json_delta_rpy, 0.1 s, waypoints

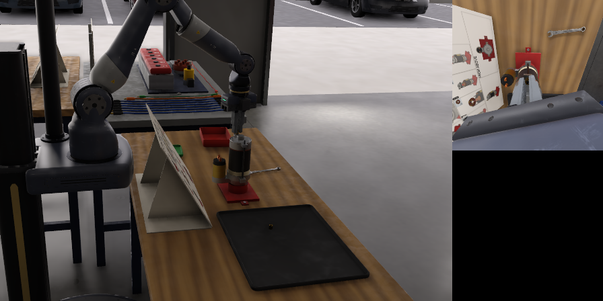R 526 46 213, -1 0 -100, 96 30 -1, 9. Base. Camera 40 -1538 783, 26 90 -36, 97 -26 4

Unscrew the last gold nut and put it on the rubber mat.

{"arm": {"position": {"x": 0.4, "y": 0.2, "z": -0.5}, "rotation": {"roll": 0.3, "pitch": -0.3, "yaw": 26.5}, "grip": 0.00}, "base": {"forward": 0.3, "left": -0.6, "turn_left": 0.0}}
